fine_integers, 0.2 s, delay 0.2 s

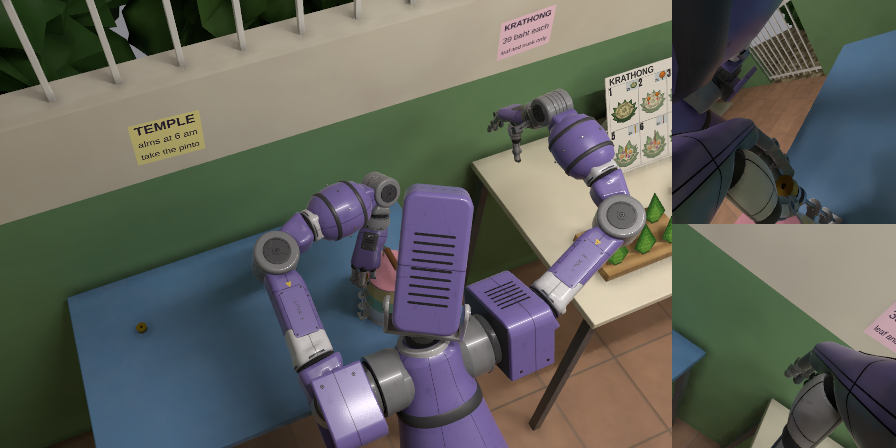R 544 -466 295, 0 0 -100, 100 0 0, 96, tips 15 -12 123, 21 106 124, 4 106 125, -13 107 122. L 394 -3 185, 0 0 -100, 79 -62 0, 19, tips 14 -30 123, 23 -63 125, 7 -65 124, -10 -43 56. Base. Camera -403 379 1502, 57 -23 -79, -40 -92 -2
54361,-46635,29454,22214,22210,0,9600,1495,-1208,12305,2111,10567,12423,395,10634,12532,-1254,10671,12162,39368,-263,18503,28259,13721,-45,1925,1415,-2994,12349,2340,-6349,12450,680,-6490,12446,-1005,-4306,5568,0,0,0

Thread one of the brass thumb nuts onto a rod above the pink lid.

54374,-46628,29457,22211,22212,1,9600,1492,-1200,12307,2113,10562,12425,393,10631,12533,-1256,10666,12164,39368,-263,18502,27440,15293,-39,2357,1423,-2827,12372,2342,-6571,12462,588,-6749,12479,-1001,-4264,5596,2,-14,-3
